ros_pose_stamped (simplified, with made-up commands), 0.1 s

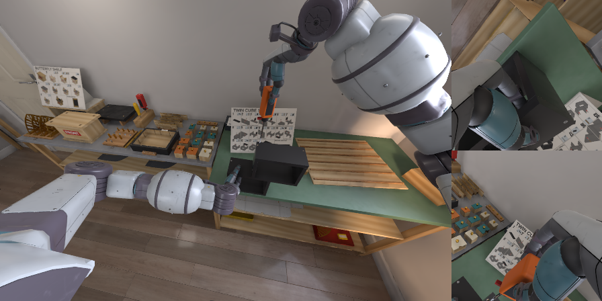R 656 -48 523, -1 2 -100, 94 34 0, 35, tips 21 28 153, 30 84 154, 6 84 154. L 602 31 136, 97 -24 0, 0 0 100, 10, tips 22 -36 155, 29 -66 154, 6 -67 152. Base. Camera 129 14 756, 70 12 -71, 17 -99 0
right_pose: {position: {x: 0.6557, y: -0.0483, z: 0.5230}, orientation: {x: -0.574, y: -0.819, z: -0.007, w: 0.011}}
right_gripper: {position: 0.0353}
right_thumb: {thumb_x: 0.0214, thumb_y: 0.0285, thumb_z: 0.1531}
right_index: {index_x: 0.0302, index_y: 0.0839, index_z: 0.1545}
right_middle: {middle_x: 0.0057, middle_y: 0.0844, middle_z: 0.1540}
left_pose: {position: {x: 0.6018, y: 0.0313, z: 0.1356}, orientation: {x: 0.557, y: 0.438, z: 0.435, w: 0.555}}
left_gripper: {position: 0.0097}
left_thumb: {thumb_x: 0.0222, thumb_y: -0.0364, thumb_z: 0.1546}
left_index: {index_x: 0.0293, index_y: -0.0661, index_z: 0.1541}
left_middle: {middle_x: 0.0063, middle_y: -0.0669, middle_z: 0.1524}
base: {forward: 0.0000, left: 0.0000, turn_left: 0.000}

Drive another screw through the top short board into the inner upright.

right_pose: {position: {x: 0.6537, y: -0.0425, z: 0.5210}, orientation: {x: -0.574, y: -0.819, z: -0.007, w: 0.011}}
right_gripper: {position: 0.0204}
right_thumb: {thumb_x: 0.0257, thumb_y: 0.0695, thumb_z: 0.1385}
right_index: {index_x: 0.0294, index_y: 0.0560, index_z: 0.1445}
right_middle: {middle_x: 0.0063, middle_y: 0.0697, middle_z: 0.1483}
left_pose: {position: {x: 0.6014, y: 0.0312, z: 0.1359}, orientation: {x: 0.557, y: 0.438, z: 0.435, w: 0.555}}
left_gripper: {position: 0.0000}
left_thumb: {thumb_x: 0.0236, thumb_y: -0.0549, thumb_z: 0.1499}
left_index: {index_x: 0.0290, index_y: -0.0550, index_z: 0.1497}
left_middle: {middle_x: 0.0066, middle_y: -0.0615, middle_z: 0.1498}
base: {forward: 0.0000, left: -0.0001, turn_left: 0.000}
